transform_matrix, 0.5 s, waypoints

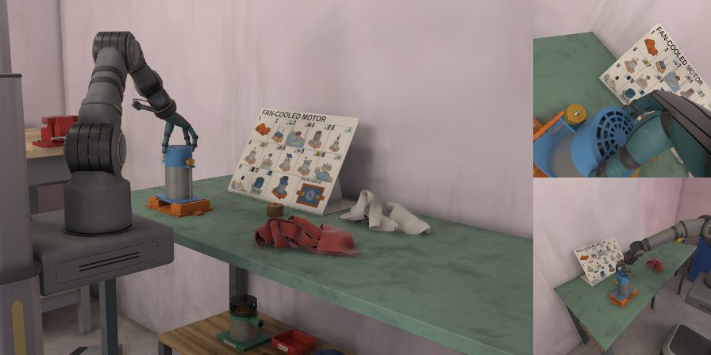R 512 353 177, -1 0 -100, 100 -1 -1, 78, tips 13 -10 103, 18 82 106, 3 78 105. Base. Camera -556 -1143 463, 67 71 -20, 73 -69 1
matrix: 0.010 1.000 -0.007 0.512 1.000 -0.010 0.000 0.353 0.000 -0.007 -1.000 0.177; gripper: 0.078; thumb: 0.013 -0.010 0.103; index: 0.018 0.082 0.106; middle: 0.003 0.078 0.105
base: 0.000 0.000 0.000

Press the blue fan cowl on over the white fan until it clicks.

matrix: 0.010 1.000 -0.010 0.511 1.000 -0.010 0.001 0.353 0.001 -0.010 -1.000 0.259; gripper: 0.081; thumb: 0.013 -0.015 0.101; index: 0.018 0.093 0.102; middle: 0.003 0.091 0.104
